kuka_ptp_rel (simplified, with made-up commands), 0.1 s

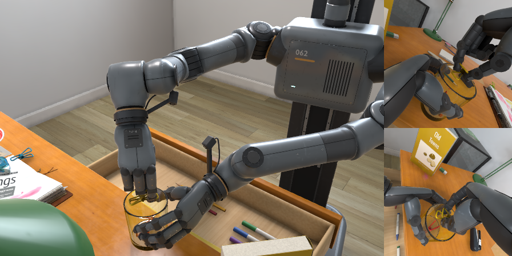R joints 71 46 -42 63 79 -72 -11, 754 -217 948, -1 0 -100, 80 60 0, 0, tips 16 35 123, 25 59 124, 6 45 65, -13 42 58. L joints 76 10 -61 46 -160 23 -49, 756 -217 888, 35 -87 -35, -93 -38 0, 80, tips 17 2 124, 28 -96 125, 6 -95 124, -17 -92 121. Torso joints 521. Camera 1176 106 1404, -76 -40 -51, -46 89 0

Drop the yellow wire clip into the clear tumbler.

R: PTP_REL {A1 -0.20, A2 -0.20, A3 0.14, A4 -0.11, A5 -0.22, A6 0.09, A7 -0.09}
R: GRIP(0.0)
R: SET_thumb({thumb_x 0.4, thumb_y -1.7, thumb_z 0.4})
R: SET_index({index_x -0.1, index_y 1.7, index_z 0.7})
L: PTP_REL {A1 0.03, A2 0.00, A3 -0.02, A4 -0.07, A5 0.09, A6 -0.05, A7 -0.04}
L: GRIP(65.4)
